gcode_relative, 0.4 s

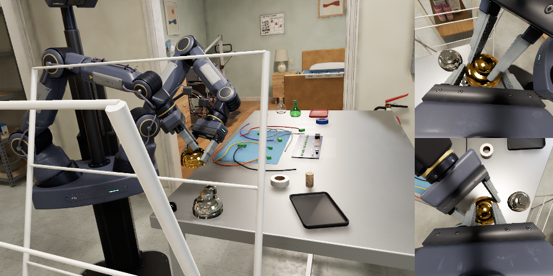R 364 344 155, 9 50 -86, 98 -18 0, 35. L 363 343 116, 36 -66 -65, -88 -48 0, 84. Camera 1280 199 466, -93 19 -30, 23 97 -9

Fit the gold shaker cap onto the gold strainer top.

T1 G91 G1 X0.6 Y0.0 Z8.9 A0.0 B0.0 C0.0 S25.6
T2 G91 G1 X0.0 Y0.0 Z0.0 A0.0 B0.0 C0.0 S73.4
